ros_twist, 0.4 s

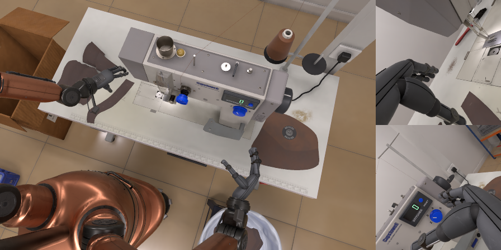R 367 -462 1080, 77 63 11, 64 -74 -22, 81, tips 13 -10 103, 18 89 104, 3 90 105, -11 90 102. L 553 47 852, 36 -17 -92, -80 46 -39, 81, tips 13 10 103, 18 -89 104, 3 -89 105, -11 -90 102. Camera 226 -362 1801, 25 9 -97, 31 -95 -1

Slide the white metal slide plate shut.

right_twist: {linear: {x: 0.000, y: 0.000, z: 0.000}, angular: {x: 0.00, y: 0.00, z: 0.00}}
right_gripper: {position: 0.061}
right_thumb: {thumb_x: 0.000, thumb_y: 0.035, thumb_z: 0.003}
right_index: {index_x: 0.000, index_y: -0.034, index_z: 0.003}
right_middle: {middle_x: 0.000, middle_y: -0.035, middle_z: 0.000}
right_ring: {ring_x: 0.000, ring_y: -0.034, ring_z: 0.000}
left_twist: {linear: {x: -0.006, y: -0.069, z: -0.050}, angular: {x: -0.27, y: -0.39, z: -0.12}}
left_gripper: {position: 0.062}
left_thumb: {thumb_x: 0.000, thumb_y: -0.035, thumb_z: 0.003}
left_index: {index_x: 0.000, index_y: 0.034, index_z: 0.003}
left_middle: {middle_x: 0.000, middle_y: 0.035, middle_z: 0.000}
left_ring: {ring_x: 0.000, ring_y: 0.036, ring_z: 0.000}
